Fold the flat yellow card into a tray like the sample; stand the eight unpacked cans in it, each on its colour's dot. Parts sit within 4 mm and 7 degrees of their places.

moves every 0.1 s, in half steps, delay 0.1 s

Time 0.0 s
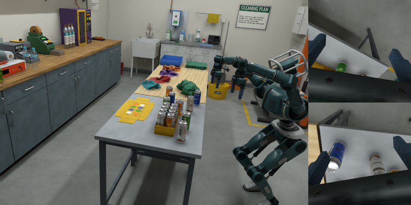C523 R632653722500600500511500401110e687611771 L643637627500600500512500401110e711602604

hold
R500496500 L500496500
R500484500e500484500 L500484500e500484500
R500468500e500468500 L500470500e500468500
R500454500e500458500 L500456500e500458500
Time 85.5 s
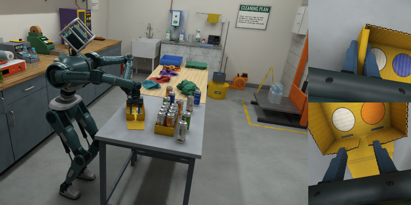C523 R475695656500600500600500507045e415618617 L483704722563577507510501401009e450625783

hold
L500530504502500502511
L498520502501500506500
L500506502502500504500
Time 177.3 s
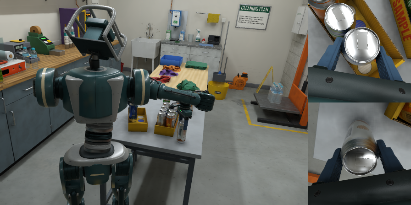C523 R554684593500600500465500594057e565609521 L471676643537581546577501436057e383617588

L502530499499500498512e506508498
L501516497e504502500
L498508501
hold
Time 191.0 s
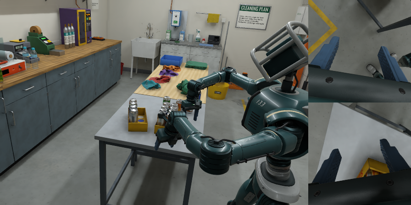C523 R562661572501600500407501462068e624598616 L519658495484590540593500537069e546602401

B478468422
B477467420
B477467419
B478468420
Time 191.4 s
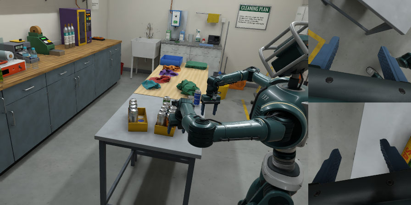C523 R597661598500600500401500484068e667598627 L538658533494590542599500515069e543602435

B479470424
B480471429
B481473435
B484477443
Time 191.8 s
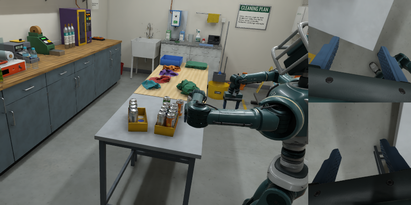C523 R637661615500600500400500507068e711598628 L564658566503591542600500493069e547602469

B487481452
B490485463
B493489474
B497493485
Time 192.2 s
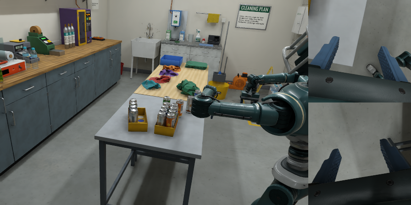C523 R665661621500600500402500521068e740598623 L585658583509591541598500478069e555602490

hold
hold
hold
hold
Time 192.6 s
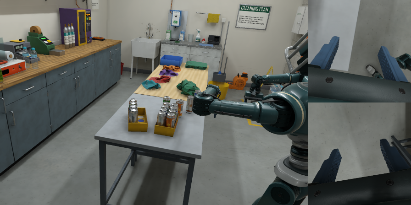C523 R669661622500600500403500524068e745598622 L589658586510590541597500476069e556602494

hold
hold
hold
hold
B503498499
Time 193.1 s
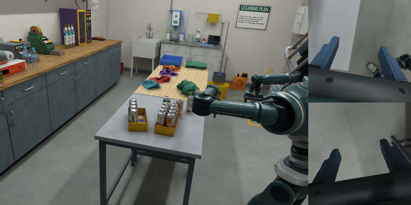C523 R669661622500600500403500524068e745598622 L589658586511590541597500476069e556602493

B509495498
B516490496
B522486495
B529481493
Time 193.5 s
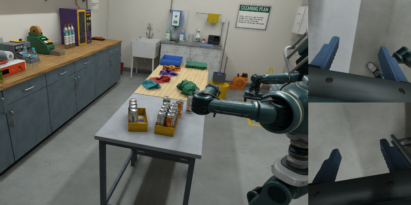C523 R670660626500600500403500524068e745598625 L589658590511590542597500475069e556602498

B535477491
B541474490
B545471489
B550468488
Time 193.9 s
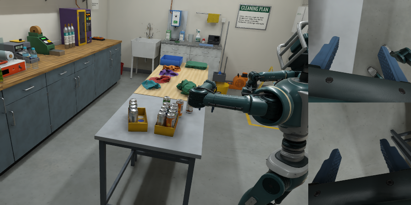C523 R672661643500600500404500527068e747598641 L590658609512590541596500473069e554602518

B553465487
B556463486
B558461485
B560461485
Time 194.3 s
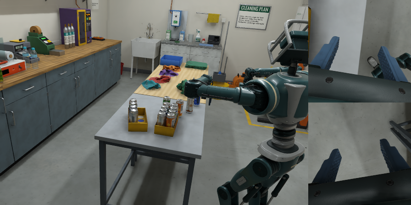C523 R675660670500600500405500530068e750598665 L593658639513590541595500469069e553602549

B561460485
B561460485
B561460485
B559462485
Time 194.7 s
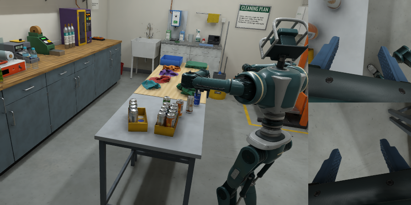C523 R681661701500600500406500535068e755598692 L597658674515590540594500465069e553602586

B557463486
B554465487
B550467488
B546470488
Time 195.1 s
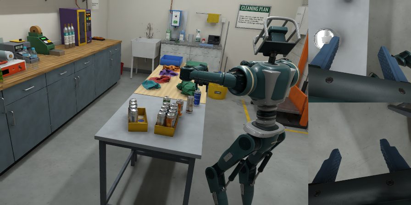C523 R687661730500600500408500538068e761598718 L602658706517590539592500461069e555602620

B541474489
B536477491
B531480493
B524484494
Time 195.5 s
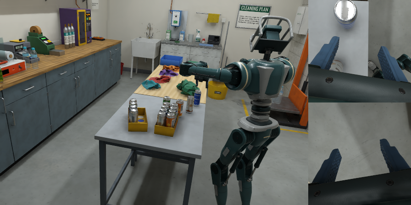C523 R692661751500600500409500541068e766598737 L607658730518590539591500458069e557602646

B517489496
B510494497
hold
hold
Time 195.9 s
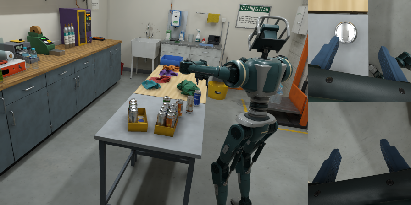C523 R695661760500600499410500543068e769598745 L609658741518591538590500457069e558602657

hold
E507500
E526500
E555500
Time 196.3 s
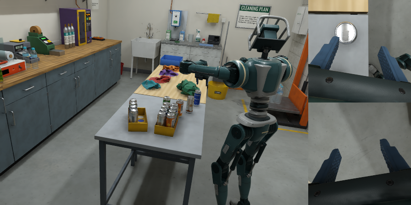C523 R695661760500600500410500543068e769598745 L609658740519590538590500457069e558602657

E587500
E616500
E640500
E655500
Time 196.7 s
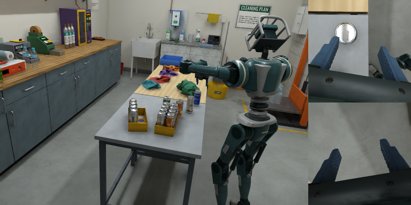C523 R695661760500600500410500543068e769598745 L609658741519590538590500457069e558602657

E664500
E663500
E653500
E636500
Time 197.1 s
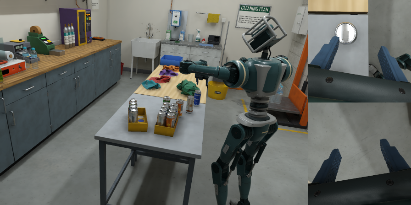C523 R695661760500600500410500543068e769598745 L609658741519590538590500457069e558602657

E612500
E580500
E547500
hold
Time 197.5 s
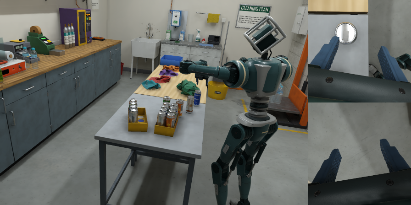C523 R695661760500600500410500543068e769598745 L609658741519590538590500457069e558602657

hold
hold
hold
hold
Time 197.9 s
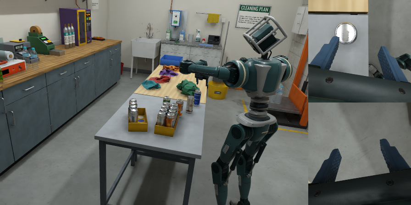C523 R695661760500600500410500543068e769598745 L609658741519590538590500457069e558602657

hold
L474500465500500500512
L448500431498498500500
L434500413
L436504415
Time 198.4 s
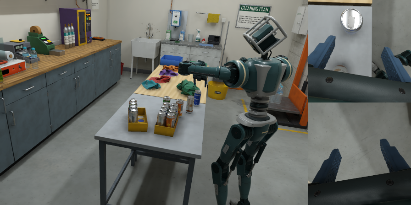C523 R695661760500600500410500543068e769598745 L602658731518591538591500458081e555602649

L438516418498500502500
L441532422498498502500
L446550430
L453562441498498500500
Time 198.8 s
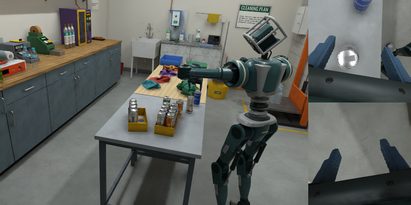C523 R695661760500600500410500543068e769598745 L590663714517591538591500459081e552603627

L474542467
L493516489
L500502500
hold
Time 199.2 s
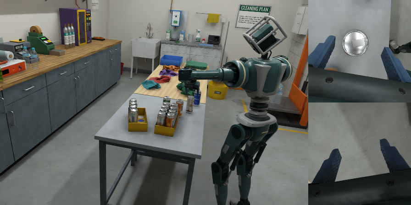C523 R695661760500600500410500543068e769598745 L585670708517591537591500459081e553605617

hold
hold
L500498502
L500498504
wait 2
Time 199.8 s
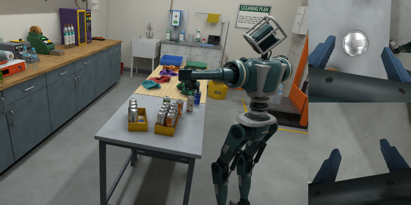C523 R695661760500600500410500543068e769598745 L585670708517591537591500459081e553605618

hold
L494524505
L491546507e500508518
L493558505498500500500e498506518
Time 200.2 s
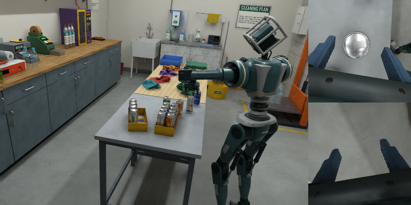C523 R695661760500600500410500543068e769598745 L584673709517591537591500459081e553606619

L498554502e500512516
L500540500
L500522498500500500460
L500510500500500502460
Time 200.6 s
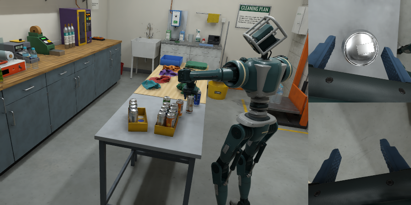C523 R695660760500600500410500543068e769598745 L584683709517592536591500459080e553608622

L500504500500500502460
L500502500500500500460
L500500500500500500460
L500500500500500500490
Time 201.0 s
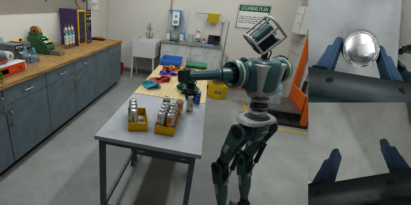C523 R695661760500600500410500543068e769598745 L584683709516592537591500459057e553608622

L500500500500500500490
L500500500500500500490
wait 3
L496458498500498500500
L492416499500494500500
L484392500502482500500
L479392494502470500500
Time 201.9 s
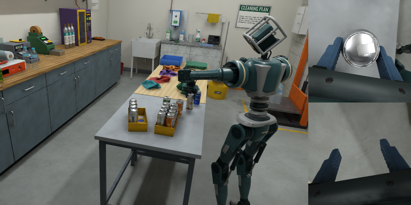C523 R695661760500600500410500543068e769598745 L583676709515592537592500461057e553606620

L475396493500464500500
L471400493500464500500
L463408490502464500500
L448412486502464500500
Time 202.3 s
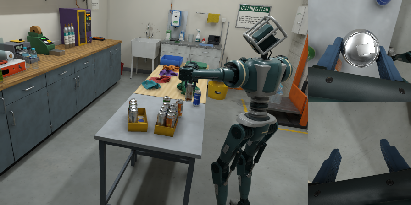C523 R695661760500600500410500543068e769598745 L578654708506592539599500483057e553601614

L431430478500464500500
L418450473500464500500
L408472470502464500500
L404488469502464500500
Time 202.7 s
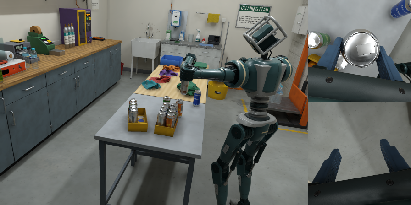C523 R695661760500600500410500543068e769598745 L564639703496592540600500510057e554599608

L399496465500464500500
L401498465500464500500
L403498465500464502500
L403498465500464502500
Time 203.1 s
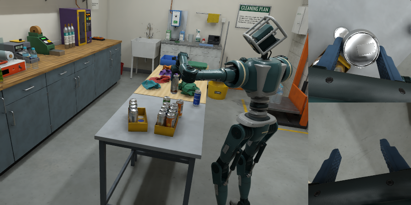C523 R695661760500600500410500543068e769598745 L544638696486592538593499536057e556600601

L401496463500464500500
L403498465500464500500
L401500465500464502500
L403504465500464502500
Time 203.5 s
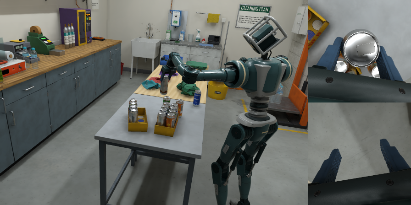C523 R695661760500600500410500543068e769598745 L523638688477592533581499559057e557600599

L405510465500468502500
L412516468500474500500
L443512478500486500500
hold
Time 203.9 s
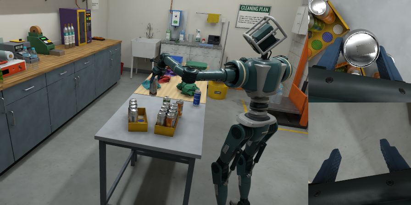C523 R695661760500600500410500543068e769598745 L503640681470591527565500576057e556600601

L502496500500500502500
hold
L494498499
L460502480
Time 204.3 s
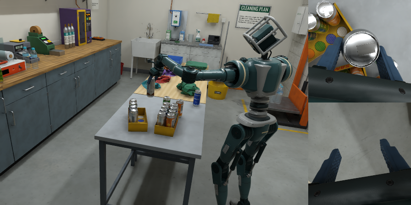C523 R695661760500600500410500543068e769598745 L501641679469591526563500577057e556600601

L427506464
L429510464
L453514475
L479530488
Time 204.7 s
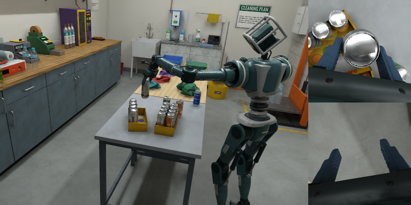C523 R695661760500600500410500543068e769598745 L489643674469592526564499577057e556601604

L494552497
L496570498
L492578497
L494574497
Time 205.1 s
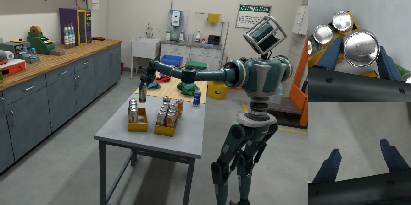C523 R695661760500600500410500543068e769598745 L486653672469591526564500577057e555602604

L496566496
L502560500
L504560502
L504562502
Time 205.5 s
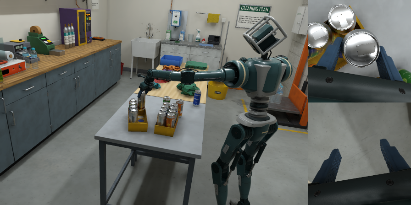C523 R695661760500600500410500543068e769598745 L485668672469591526564500577057e555605606

L502562500
L500546498
L502528500500500500511
L500514500
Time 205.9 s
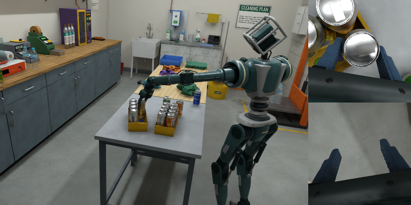C523 R695661760500600500410500543068e769598745 L485681672469591526564500577057e554608609

L502508500
hold
hold
hold
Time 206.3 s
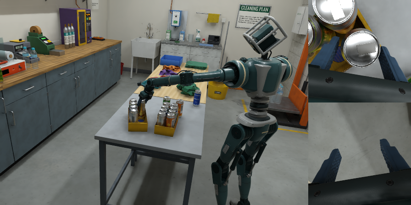C523 R695661760500600500410500543068e769598745 L485683672469591526564500577068e554608610

hold
hold
L500456500
L502414502500500500512
L521398504500498498500
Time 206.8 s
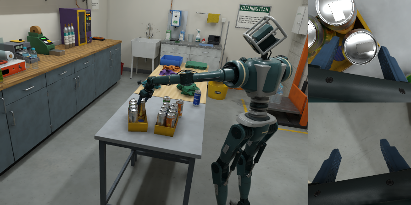C523 R695661760500600500410500543068e769598745 L485677672469591526564500577068e554607609

L545416507498494496500
L574450510493486493500
L598484513490480487500
L610502516490478483500
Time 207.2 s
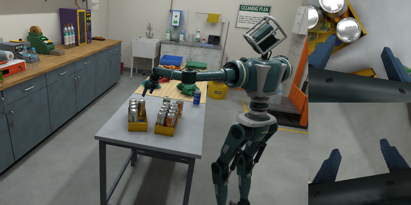C523 R695661760500600500410500543068e769598745 L497663674470593521558500581080e556603602

L613506517490476483500
L615506517490476483500
L615506517492476481500
L615508517492478481500
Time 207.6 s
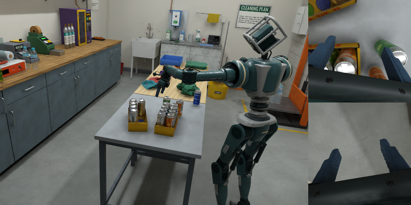C523 R695661760500600500410500543068e769598745 L520663677478597510543500590080e556603601

L615508517492478481500
L615510517494476481500e492500521
L615514517496476480500e491500525
L608526516496476480500e491504531
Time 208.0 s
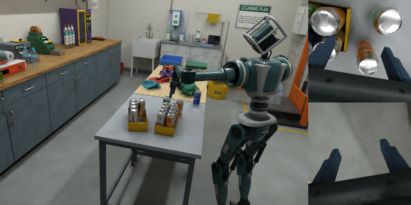C523 R695660760500600500410500543068e769598745 L544665681490599503527500596080e555603604

L598534515496478480500
L561524509497486488500
hold
L502502500
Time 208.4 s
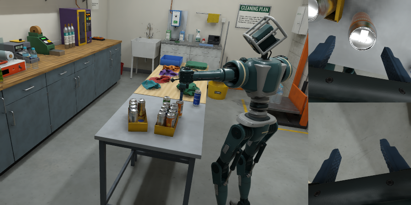C523 R695661760500600500410500543068e769598745 L561670684499600500515500599080e554604610

hold
hold
hold
L493524507502502498500
L489548511
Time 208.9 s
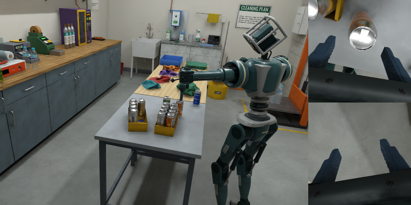C523 R695661760500600500410500543068e769598745 L560671684500600500515500599080e554605610

L493560507
L496556502
L500542500
L502522500500500500460
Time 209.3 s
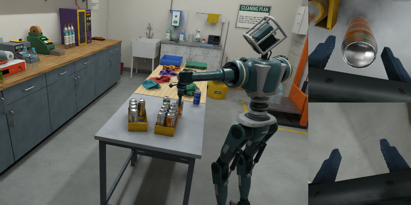C523 R695661760500600500410500543068e769598745 L559683685501600500516500599080e554607613

L500508500500500500460
L498504500500500500460
L500502500500500500460
L500500500500500500460
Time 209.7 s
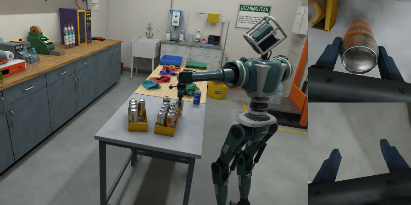C523 R695661760500600500410500543068e769598745 L559685685501600500516500599058e554608614

L500500500500500500490
L500500500500500500490
L500500500500500500490
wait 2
L500454500
L500410500500498500500
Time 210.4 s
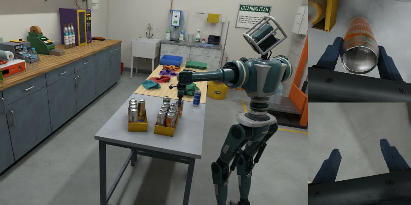C523 R695661760500600500410500543068e769598745 L559684685501600500516500599058e554608614

L498384502502492502500
L500382500500488502500
L498382498500486500500
L491388495500484500500
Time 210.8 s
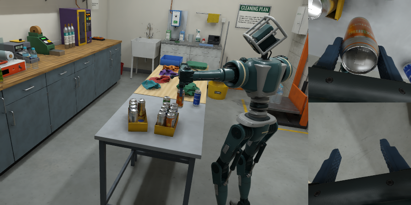C523 R695661760500600500410500543068e769598745 L559661685500600500510500600058e554604610

L476398481500484500500
L458412465500484500500
L438440447500486500500
L422466436500486502500
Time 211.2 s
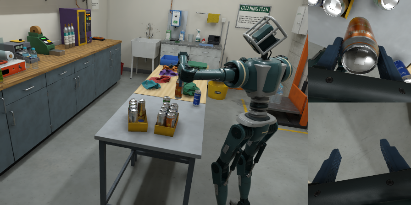C523 R695661760500600500410500543068e769598745 L553641680500600500498500600058e555601607

L415486429500486502500
L415494427500486502500
L417498427500486500500
L415498427498484500500
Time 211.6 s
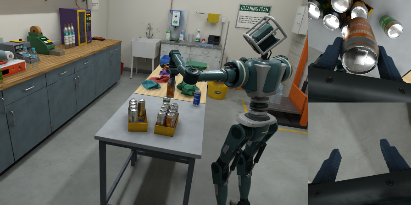C523 R695661760500600500410500543068e769598745 L535638665500600501488499599058e558600596

L415498429498484502500
L415498429500486502500
L415498429500486502500
L415498427500486502500
